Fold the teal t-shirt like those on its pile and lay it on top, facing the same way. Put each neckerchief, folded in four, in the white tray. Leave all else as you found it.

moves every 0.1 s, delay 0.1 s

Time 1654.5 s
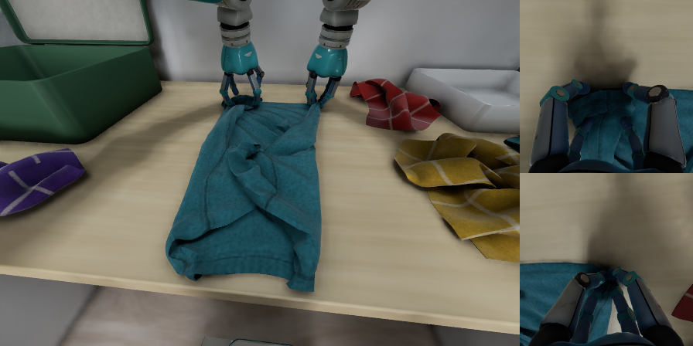C542 R537545367498599514556513418000t500494623i510500624m500507626r492500623e561479292 L492543373507597523577480561064t500539623i538500623m500461623r461500623e445484303 E505542

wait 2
R499498499501500500500 L500495499t500499500i498500500m500502500r502500500
R499495500502500500500 L500492499t500495500i493500499m500507499r507500499
R500490502504500499500 L499488499t500500501i499500500m500501500r501500500
R498486502505500499500 L499485498t500495500i493500499m500507499r507500499
R496483502506500500500 L498483497t500498500i500500501m500501500r501500500
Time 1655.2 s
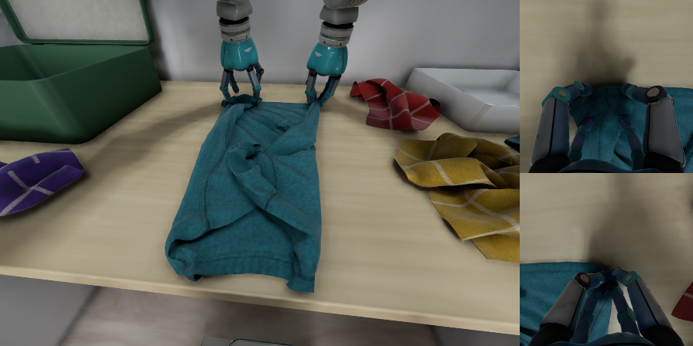C542 R537544368498598517556515419000t500494623i510500624m500508626r492500623e565478292 L492541373506597523577481561058t500536623i535500623m500465623r465500623e444482304 E505542

R494483503507500499500 L496484495499500500500t500494499i493500499m500508499r508500499
R491485504507500499500 L493485493t500501500i502500501m500498501r499500501
R487488504506500499500 L491486490498500501500t500500501i500500501m500499500r499500500
R486492504506500499500 L489487489497500501500t500496499i495500499m500504499r504500499
R486496504506500499500 L490487490t500498500i499500500m500501500r501500500e486501501
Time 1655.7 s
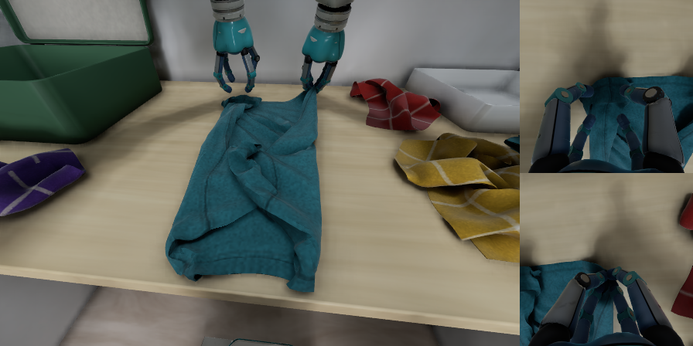C542 R533536370500596529556524421000t500494623i510500624m500508626r492500623e569474293 L489533370506598521577482561053t500534623i533500623m500467623r468500623e437480305 E505542

R486499504504500499500 L490490490498500501500t500496499i494500498m500506499r506500499
R487499503504500499500 L491492490497500501500t500501501i502500501m500499501r498500501
R489500501503500499500 L493494492
R492500501502500500500r536500466 L496495494499500500500i503500501r497500501
R495499501 L497497496
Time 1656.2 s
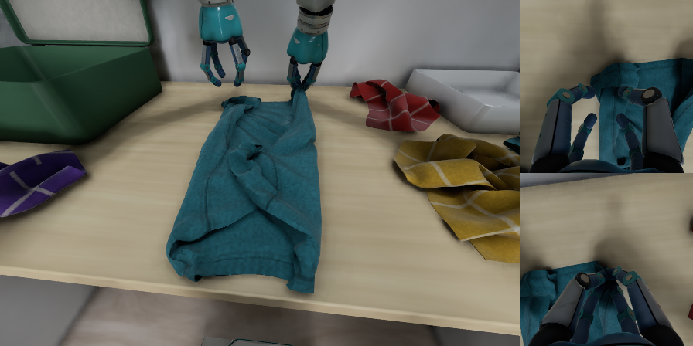C542 R526536373502593536557529423000t500494623i510500624m500508626r492500623e563475293 L484529365505598517577485562048t500531623i530500623m500470623r470500623e430480305 E505542

R499498500501500500500 Lm500499500
hold
hold
R500499499
R499500499
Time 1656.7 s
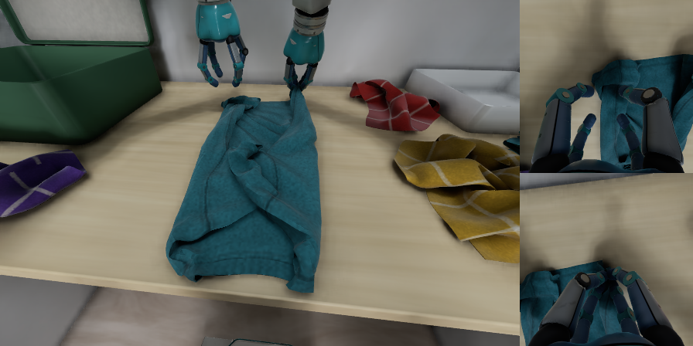C542 R524537373502593538557530423000t500494623i510500624m500508626r492500623e562475293 L483529365505598517577486562050t500532624i532500624m500469623r468500623e429481305 E505542

R496500500
R494501500501500500500
R492502501502500500500
R491505501502500500500
R490506501502500500500
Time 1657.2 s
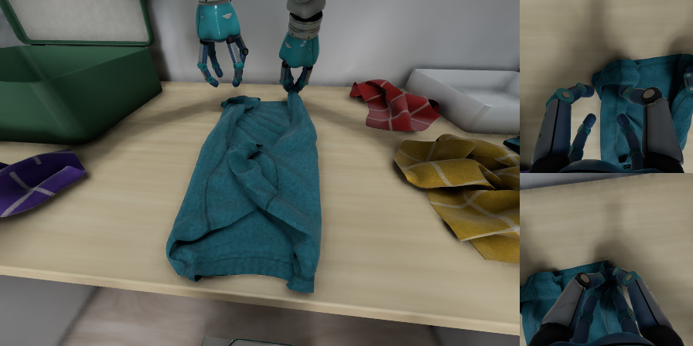C542 R522538374501592539557531424000t500494623i510500624m500508626r493500623e559476292 L483529365505598517577486562050t500532624i532500624m500468623r468500623e429480305 E505542

R491506501502500499500
R492507501502500499500
R493507500502500500500
R496505500
R498502500501500500500
